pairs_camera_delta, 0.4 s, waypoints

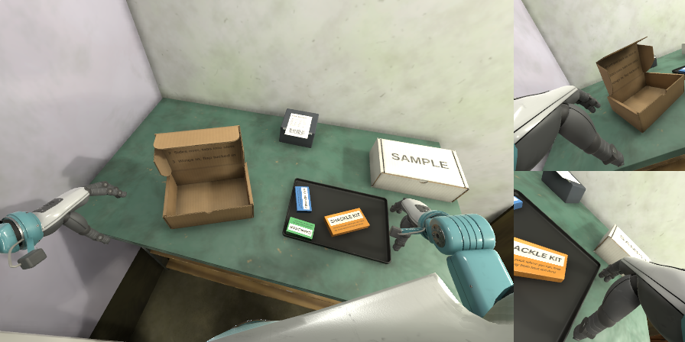R 375 150 626, 0 62 78, 32 -74 59, 96, tips 16 -10 123, 21 103 125, 4 104 125. L -330 102 531, 38 42 82, -7 90 -42, 90, tips 15 6 124, 21 -100 126, 4 -99 126. Base. Head -15 52. Camera 616, 0 -62 -79

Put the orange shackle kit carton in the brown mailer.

R: position x=+1 y=-10 z=-13 rotation rx=-0.1 ry=-0.1 rz=+0.0 thumb thumb_x=-1 thumb_y=-3 thumb_z=+0 index index_x=+0 index_y=+3 index_z=-1 middle middle_x=+0 middle_y=+2 middle_z=+0 | L: position x=+0 y=+0 z=+0 thumb thumb_x=+0 thumb_y=+0 thumb_z=+0 index index_x=+0 index_y=+0 index_z=+0 middle middle_x=+0 middle_y=+0 middle_z=+0 | base forward=+0 left=+0 turn_left=+0.0
